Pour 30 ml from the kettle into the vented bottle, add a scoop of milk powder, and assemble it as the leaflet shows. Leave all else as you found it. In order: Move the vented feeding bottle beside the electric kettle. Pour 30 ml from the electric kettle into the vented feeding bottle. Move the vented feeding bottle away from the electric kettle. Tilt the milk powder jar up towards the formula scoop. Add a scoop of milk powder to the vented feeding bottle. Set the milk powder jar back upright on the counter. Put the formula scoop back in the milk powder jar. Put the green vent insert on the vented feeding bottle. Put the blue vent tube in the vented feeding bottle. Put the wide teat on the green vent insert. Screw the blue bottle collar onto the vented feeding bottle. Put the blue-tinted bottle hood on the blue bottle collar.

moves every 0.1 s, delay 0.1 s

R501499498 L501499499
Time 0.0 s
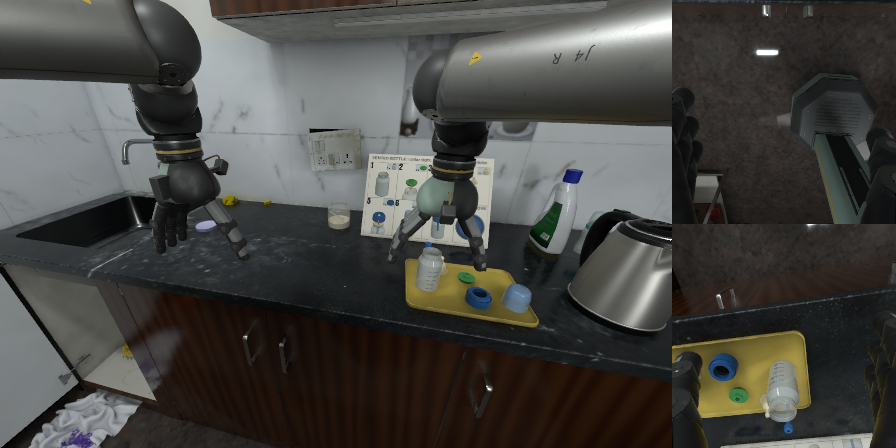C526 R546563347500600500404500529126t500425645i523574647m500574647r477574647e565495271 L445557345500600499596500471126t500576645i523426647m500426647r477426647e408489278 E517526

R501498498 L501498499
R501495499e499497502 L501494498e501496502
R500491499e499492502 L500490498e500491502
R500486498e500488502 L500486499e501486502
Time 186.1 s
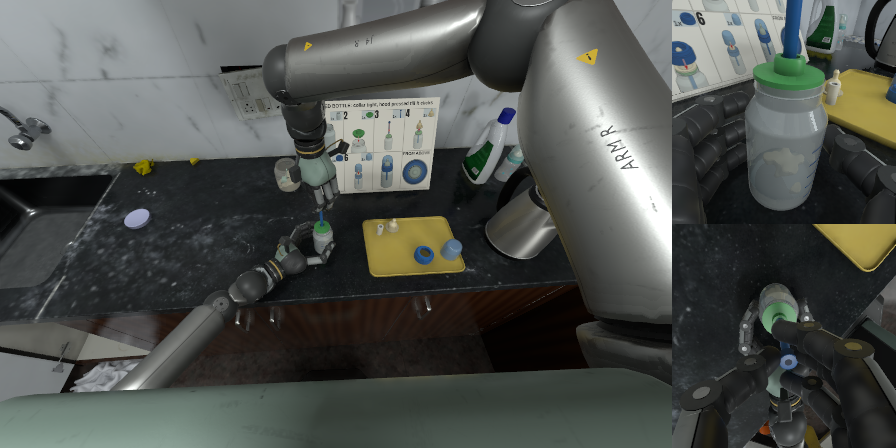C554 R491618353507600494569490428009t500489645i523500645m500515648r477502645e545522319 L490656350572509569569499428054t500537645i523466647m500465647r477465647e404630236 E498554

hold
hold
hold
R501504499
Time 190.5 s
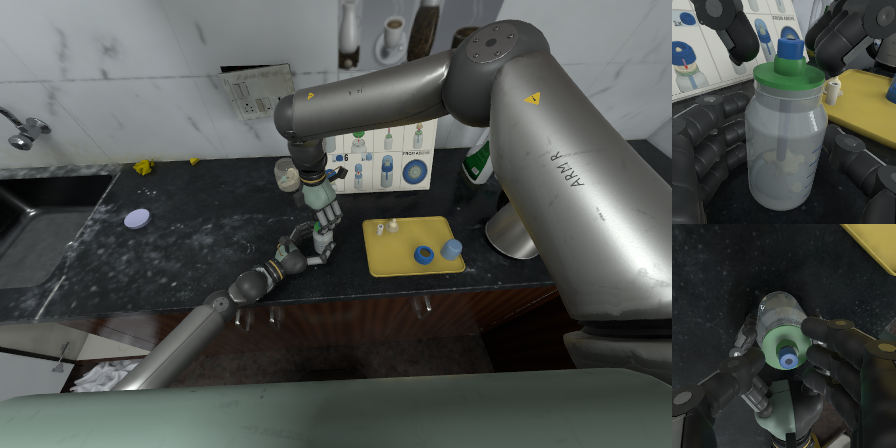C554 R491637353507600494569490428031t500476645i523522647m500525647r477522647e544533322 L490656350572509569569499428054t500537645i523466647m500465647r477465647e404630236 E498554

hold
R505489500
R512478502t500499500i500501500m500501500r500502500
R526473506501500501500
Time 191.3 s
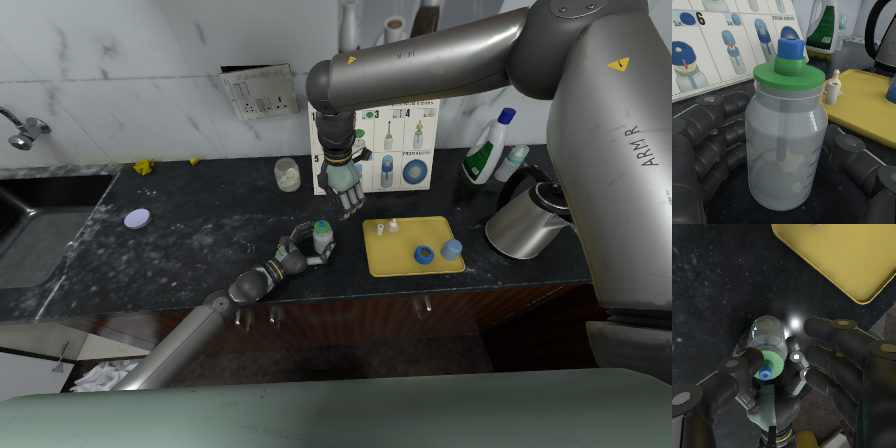C554 R507624358505600495569493428032t500474645i523524647m500524647r477524647e560524321 L490656351572509569569499428054t500537645i523466647m500465647r477465647e404630236 E498554

R549504513501491502500
R546517512501486502500t500497500i500502500m500502500r500502500
R543528511501481502500t500498500
R541534510501480502500t500497500i500502500m500502500r500502500e528525501
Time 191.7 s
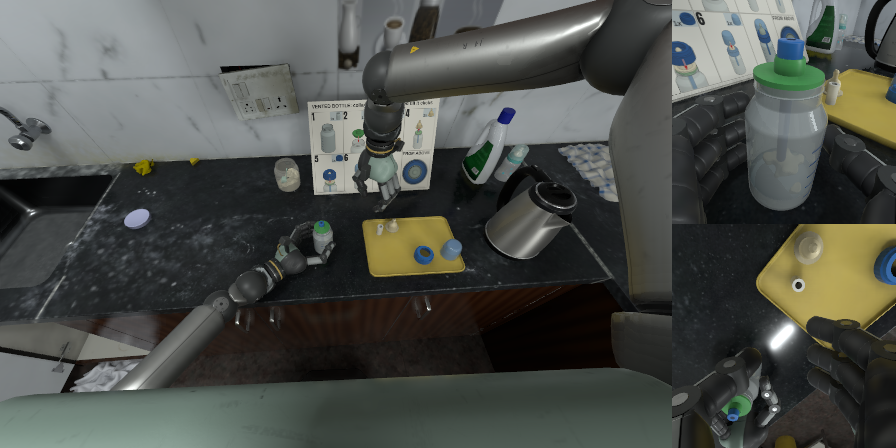C554 R528626364502600497579497439035t500473645i523526647m500526647r477526647e576523319 L490656351572509569569500428054t500537645i523466647m500465647r477465647e403630236 E498554

R538534509502483502500t500498500i500502500m500502500r500502500e529532501
R532529508502489501500e522528500
R525522505501494501500e513520500
R512511502e505509500
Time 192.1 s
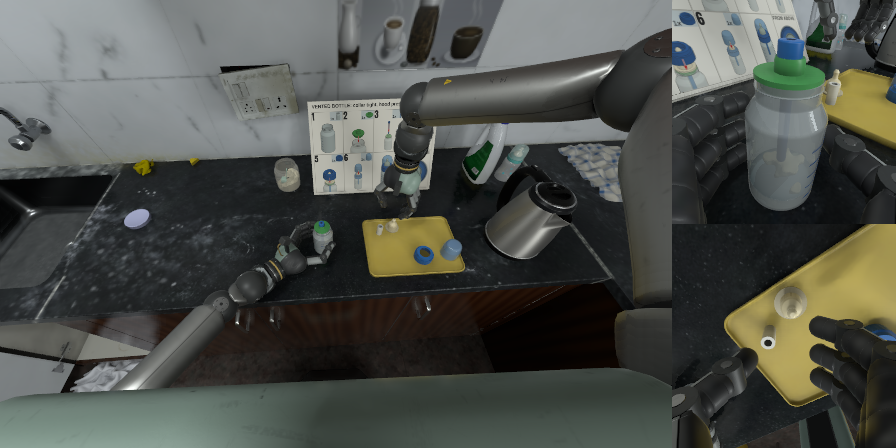C554 R545641369500600499592500461040t500470645i523528647m500528647r477528647e588534319 L490656350572509569569500428054t500537645i523466647m500465647r477465647e403630235 E498554

Re500505501
R499499499
hold
R500500499
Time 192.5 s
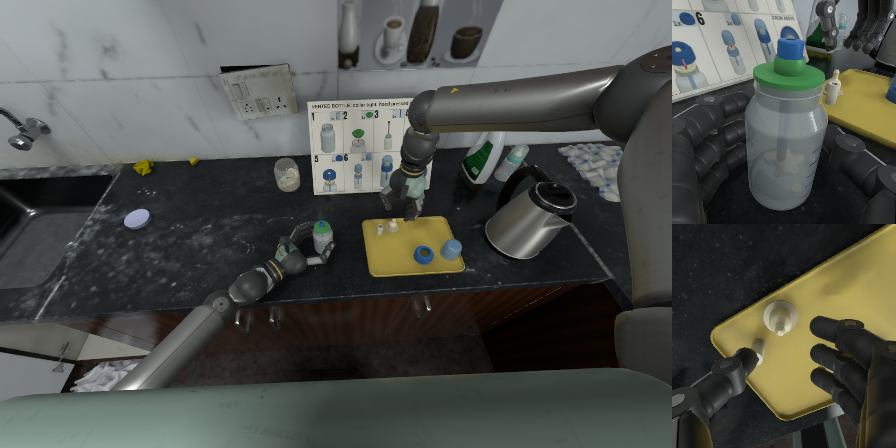C554 R548644370500600500593500462041t500470645i523528647m500528647r477528647e590537319 L490656350572509569569500428054t500537645i523466647m500465647r477465647e403630236 E498554

R500507500
R499516500
R499525501
R499530501
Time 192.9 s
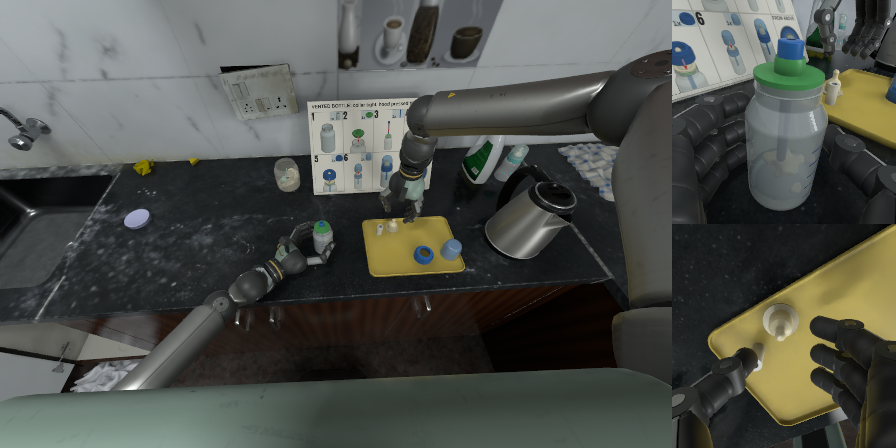C554 R548647370500600500593500462041t500470645i523528647m500528647r477528647e589539320 L490656350572509569569500428054t500537645i523466647m500465647r477465647e403630236 E498554

R500527500e494524504
R500522499e497523502 Le501500501
R500515498
R500508498
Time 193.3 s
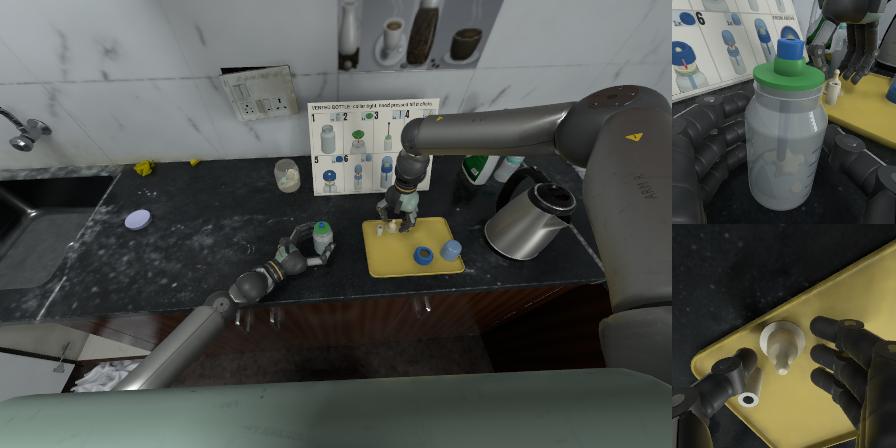C554 R548661370500600499593500462041t500470645i523528647m500528647r477528647e587550321 L490656350572509569569500428054t500537645i523466647m500465647r477465647e403630235 E498554

R500502499
hold
R500499499
Rt500502500i500498500m500498500r500498500
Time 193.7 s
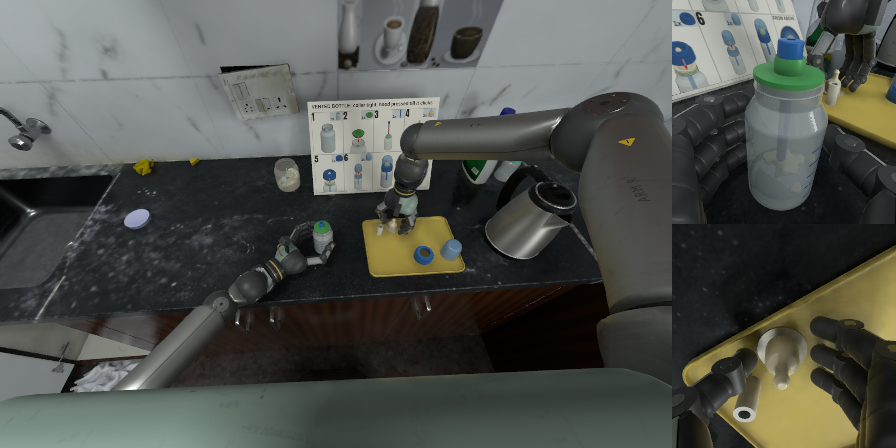C554 R547662370500600500593500462041t500470645i523528647m500528647r477528647e587550321 L490656350572509569569500428054t500537645i523466647m500465647r477465647e403630235 E498554

Rt500505500i500494500m500495500r500494500
Rm500495500
Rt500505500i500494500m500495500r500495500
Rt500505500i500494500m500495500r500494500
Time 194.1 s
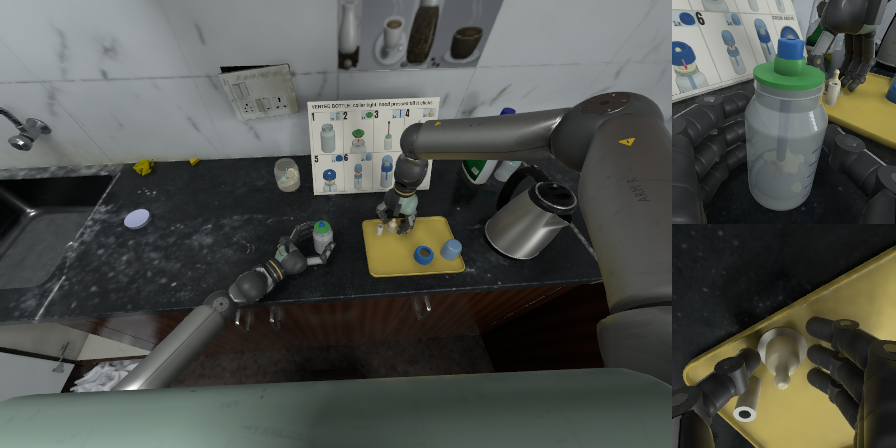C554 R547662370500600500593500462034t500473645i523524647m500525647r477524647e587550321 L490656350572509569569500428054t500537645i523466647m500465647r477465647e403630235 E498554

Rt500505500i500494500m500495500r500495500
Rt500505500i500494500m500495500r500494500
Rt500505500i500494500m500495500r500494500
Rt500499500i500494500m500499500r500494500
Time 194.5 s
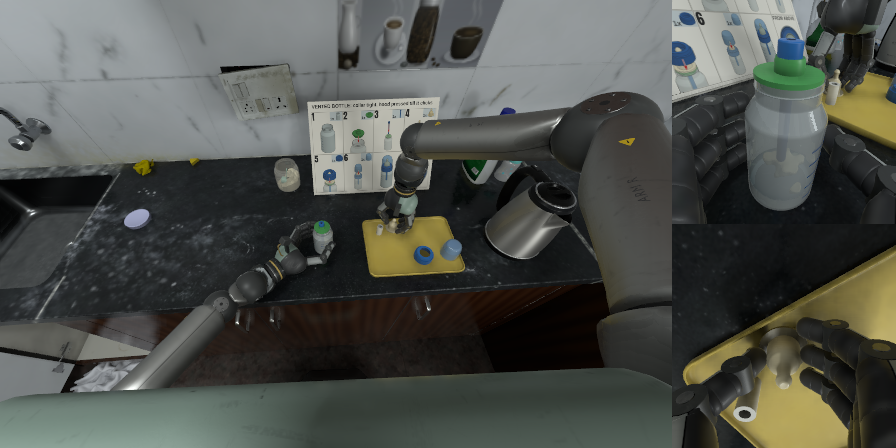C554 R547662370500600500593500462024t500478645i523517647m500520647r477518647e587550321 L490656350572509569569500428054t500537645i523466647m500465647r477465647e403630235 E498554

Rt500499500i500494500r500494500
Ri500494500r500494500
Ri500494500r500494500
Ri500494500r500494500
